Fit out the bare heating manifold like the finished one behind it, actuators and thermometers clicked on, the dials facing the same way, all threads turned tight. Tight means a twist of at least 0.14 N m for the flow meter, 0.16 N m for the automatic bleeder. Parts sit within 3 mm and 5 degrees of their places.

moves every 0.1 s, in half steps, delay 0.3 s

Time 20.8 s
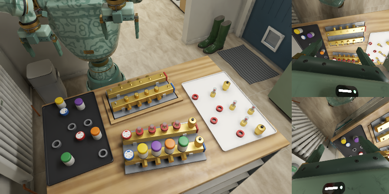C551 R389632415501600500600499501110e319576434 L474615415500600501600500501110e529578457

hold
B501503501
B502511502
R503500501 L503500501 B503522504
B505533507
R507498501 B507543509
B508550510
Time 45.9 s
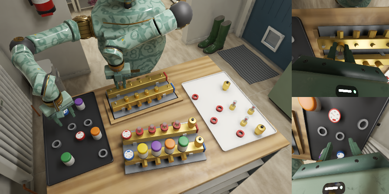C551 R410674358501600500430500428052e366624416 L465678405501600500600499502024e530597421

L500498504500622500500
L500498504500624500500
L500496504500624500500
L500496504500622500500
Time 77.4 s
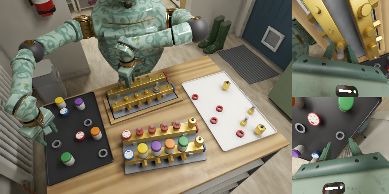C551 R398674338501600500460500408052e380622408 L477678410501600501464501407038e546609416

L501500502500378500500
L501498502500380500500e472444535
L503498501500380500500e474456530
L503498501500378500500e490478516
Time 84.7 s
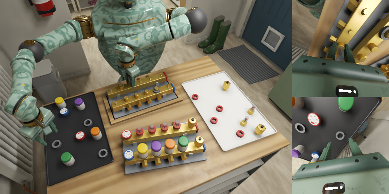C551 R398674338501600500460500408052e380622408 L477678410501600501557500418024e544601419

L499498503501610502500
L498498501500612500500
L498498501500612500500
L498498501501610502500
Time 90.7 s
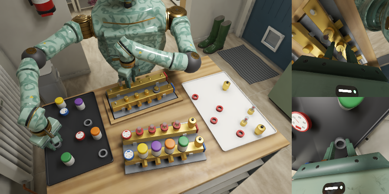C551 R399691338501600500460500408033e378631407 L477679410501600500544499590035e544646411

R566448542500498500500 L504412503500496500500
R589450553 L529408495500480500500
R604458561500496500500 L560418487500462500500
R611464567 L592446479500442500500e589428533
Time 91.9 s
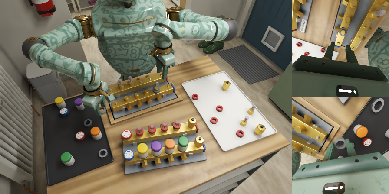C551 R450670368500600500464500407033e386618406 L517655401500600501444499583035e579617426

R611484567500498500500 L605516475499390498500
R606488565500498500500 L605516475499390498500
R596492558 L609518473499390498500
R578502547501498497500 L610520470500390500500
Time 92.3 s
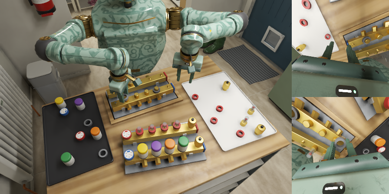C551 R474666382500600500467500406033e402616402 L541659395499600501401499516041e593617439

R558510534 L612520469500390500500
R531518519 L614522470501390497500
R510520506 L617522471501392497500
R498514501 L618522469499398498500e504504509
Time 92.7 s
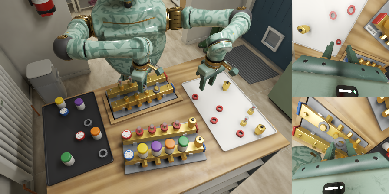C551 R492666393500600500468500405033e419614401 L564663389499600501421499439041e600618449

R497506499 L618522469499406498500e500502500
L614522470499416498500e495504489
L603522474499430498500e491508480
L584520476499448498500e488508475
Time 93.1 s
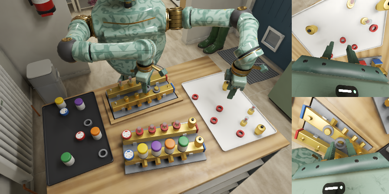C551 R495669395501600500468500405033e423617401 L588669383499600501486501401041e602620452

L564516481499464498500
R499500503 L541514487499478498500
L523510492499488498500
L509506496499494498500
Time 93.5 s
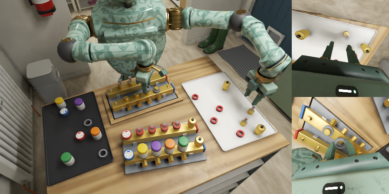C551 R495669395501600500468500405033e423617401 L609673378499600501533502406041e601621449

L504502498
hold
hold
hold
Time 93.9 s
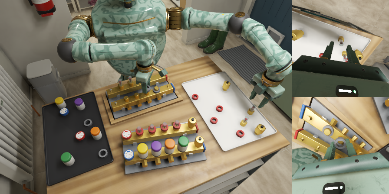C551 R495669395501600500468500405033e423617401 L614676376499600501541501409041e599622446

R498504501
R498510501498498501500
R498512501
R498514501
R498516501
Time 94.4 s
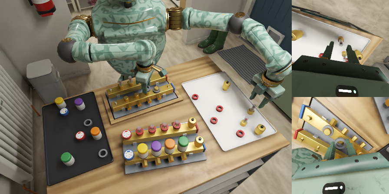C551 R495670395501600500468500405033e423617401 L614676376499600501541501409041e599623446

R500518500
R500518500
R499518503
R498514501
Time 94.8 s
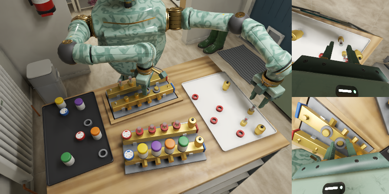C551 R495673395500600499469500405033e422619400 L614676376499600501541501409041e599623446

R500508500
hold
hold
hold
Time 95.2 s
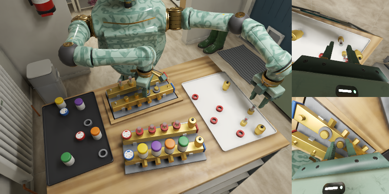C551 R495677395500600500469500405032e422621400 L614676376499600501541501409041e599623446

R498500501500500500514 L497518499500494500500
L498538496500486500500
L498556496500478500500
R501498502 L498562496500474500500
L497552499500482500500
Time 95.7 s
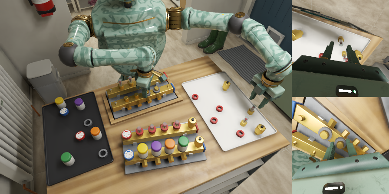C551 R495677395500600500469500405047e423622400 L614677376499600501542501409041e599623446

L498538501
L499522503
L501512502
hold
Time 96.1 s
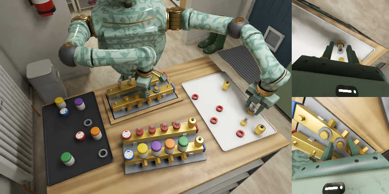C551 R495677395500600500469500405046e423622400 L614689375499600501556501417041e600628445

hold
L498498501
L498498501500500500460
hold
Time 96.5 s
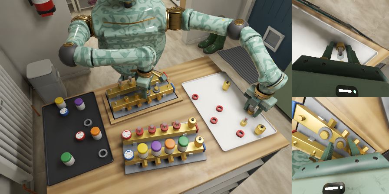C551 R495677395500600500469500405046e423622400 L614692375499600501556501417041e600629445

hold
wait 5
R498482501 L491484504500496500500
R498462501500502500500 L477470508500492500500
R496436495500512500500e499470507 L450458517500488500500e510470526
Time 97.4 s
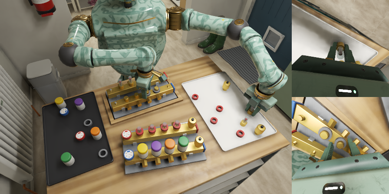C551 R495677395500600500469500405046e423622400 L613692375499600501556501417024e600629445

R489422485500524500500 L426458526500482500500e513466532
R471428456500544500500 L404462532500476500500e512468530
R452448427500562500500 L391468536501470502500e508470525
R439474409499576498500 L383472538501466502500
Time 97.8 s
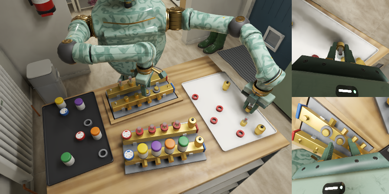C551 R494670394500600500465500406046e422618401 L608687377500600501560501420024e601626448

R435494405497586499500 L379476539501464502500
R436512402495592498500 L380480541503462501500
R437518399490596498500 L381480539501460502500
R436524402484596499500 L381480539501458502500e474456483
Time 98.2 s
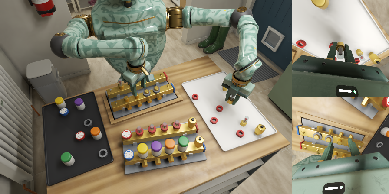C551 R486658381501600500430501428046e417612402 L587680383500600500575500434024e603619453

R437526404478596500500 L380480541501458502500e466446479
R434528403475594503500 L382480540503456501500e462454471
R433526401470590507500 L381478539501456502500e456462463
R436526406471578514500 L379480539501458502500e449458462
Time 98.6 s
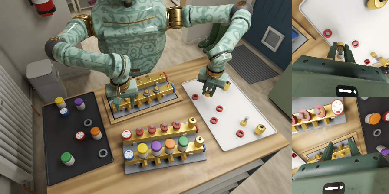C551 R474661362501600495402500481046e411616401 L565677390500600500589500455024e600612452

R440526415472564515500 L379480539501460502500
R450524431478548515500 L381480539501460502500
R462520447484534512500 L381480539501460502500
R476516467489520510500 L380480541499464503500
